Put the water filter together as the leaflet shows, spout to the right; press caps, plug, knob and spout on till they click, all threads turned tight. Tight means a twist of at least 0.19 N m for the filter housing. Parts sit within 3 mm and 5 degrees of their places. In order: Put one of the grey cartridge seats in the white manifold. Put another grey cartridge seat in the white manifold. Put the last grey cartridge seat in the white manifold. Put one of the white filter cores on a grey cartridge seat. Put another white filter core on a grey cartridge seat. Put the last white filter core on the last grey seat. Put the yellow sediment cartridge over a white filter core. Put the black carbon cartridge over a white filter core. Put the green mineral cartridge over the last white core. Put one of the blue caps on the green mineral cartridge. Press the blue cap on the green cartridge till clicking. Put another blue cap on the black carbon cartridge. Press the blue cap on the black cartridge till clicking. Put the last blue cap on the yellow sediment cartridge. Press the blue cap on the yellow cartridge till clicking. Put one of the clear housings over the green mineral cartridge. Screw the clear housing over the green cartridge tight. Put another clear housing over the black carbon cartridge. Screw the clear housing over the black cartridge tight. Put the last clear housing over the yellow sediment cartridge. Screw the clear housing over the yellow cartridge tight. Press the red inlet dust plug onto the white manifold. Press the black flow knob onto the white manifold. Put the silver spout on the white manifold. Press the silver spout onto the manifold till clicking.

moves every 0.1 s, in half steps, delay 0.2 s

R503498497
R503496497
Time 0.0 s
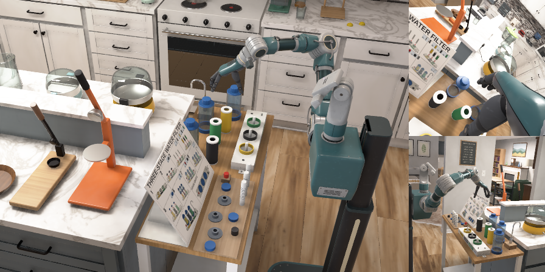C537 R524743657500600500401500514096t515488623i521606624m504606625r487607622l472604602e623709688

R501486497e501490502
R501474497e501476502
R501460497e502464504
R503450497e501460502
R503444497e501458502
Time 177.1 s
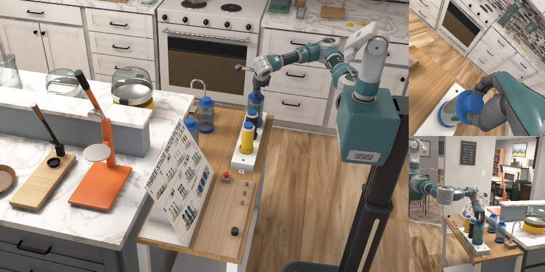C537 R562776705500600501517500599034t514521624i524570626m506571626r490543556l478542551e634723708

hold
Rt503514497i499494498m500493498
Rt501502500i500499500m500499500
Rt500499500i500501500m500501500
R500498496500492500500t500499500i500502500m500502500
R500500496499456498500t500499500i500502500m500502500
R503500497499418498500t500498500i500503500m500502500
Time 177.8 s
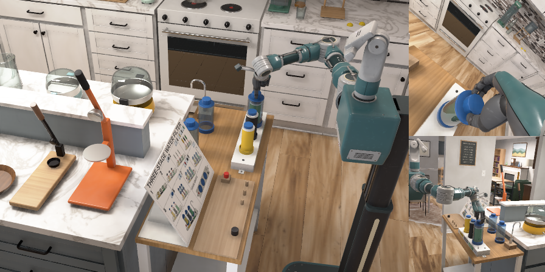C537 R562775705500600500517500599038t514519624i524571626m506572626r490543556l478542551e634722708

R506498498500396500500t501496500i500505500m500504499r500498502l500499502e609500494
R507496495500390500500t501497500r500499504l500499503
R505498496500388500500t501499500m500502500r500498507l501497504
R503498497500390500500l501499505
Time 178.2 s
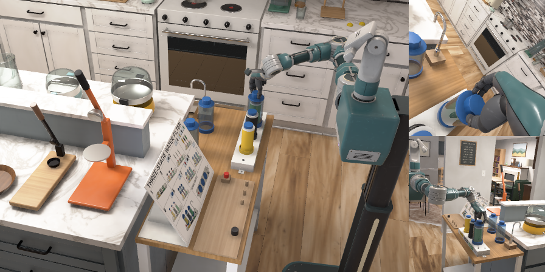C537 R561776705500600500463500593044t514517624i524576626m506576625r490542557l478541552e647721708

R503498497499398503500r500500504e573500481
R503498497499404503500r500500502l500500503
R502498499499410503500r500500502
R502498499500414500500l500500502e508502499
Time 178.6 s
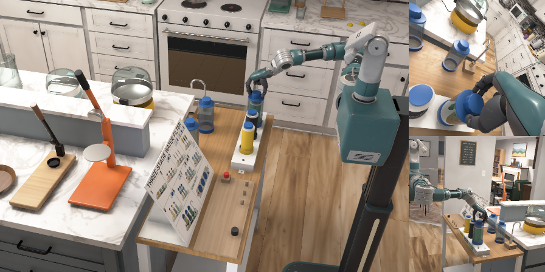C537 R562775704501600500410500544046t515516624i524577626m506577626r490541564l479540557e664720704

R500498500498414501500r500499502
R499498498498412501500
R501500497498410501500
R501500497500404500500
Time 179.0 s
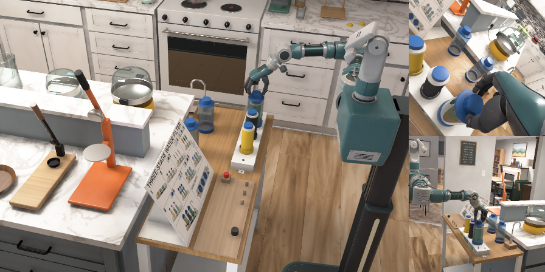C537 R562775705500600500402500478046t515516624i524577626m506577626r490540566l478539559e665721704

R501498497500398500500
R501498497500392500500
R501498497500390500500
R501500497500388500500
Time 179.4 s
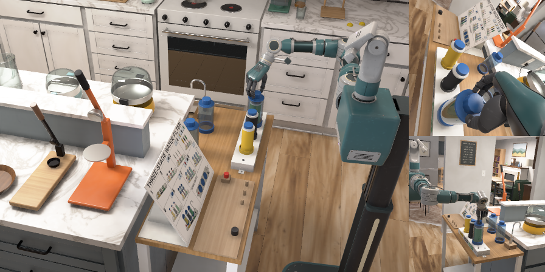C537 R562775705500600500432500427046t515516624i524577626m506577626r490540566l478539559e657722706

R501500497499388498500
R503502497501388497500
R504502498501390497500
R504500498502390499500
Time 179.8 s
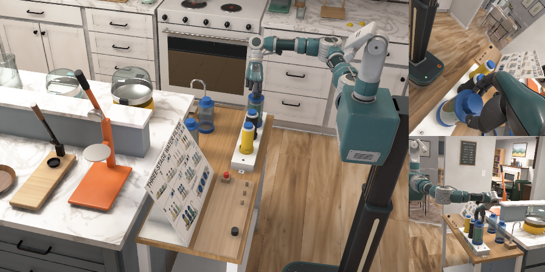C537 R562775705499600499511499401046t515516624i524577626m506577626r490540566l478539559e632722708

R504500498502388499500
R504500498504412498500
R504500498503452497500
hold
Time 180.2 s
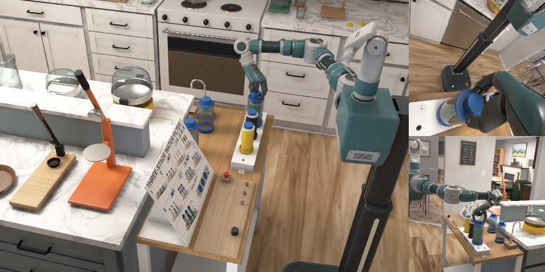C537 R562775705499600499570500428046t515516624i524577626m506577626r490540566l478539559e621723706

R504498498
hold
Rt500503500i500497500m500496500
Rt500505500i500495500m500494500
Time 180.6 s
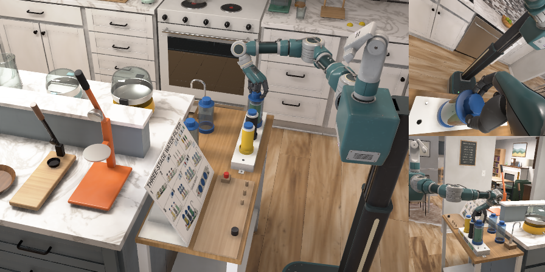C537 R562776705500600499578499437046t515516624i524577626m506577626r490540566l478539559e618721706

R501500497500502500500t500505500i500495500m500494500
R501500497500504500500t500505500i500494500m500494500
R501498497500506500500t500499500i500494500m500499499
R501498497501508502500t501507499i499496499m500495498
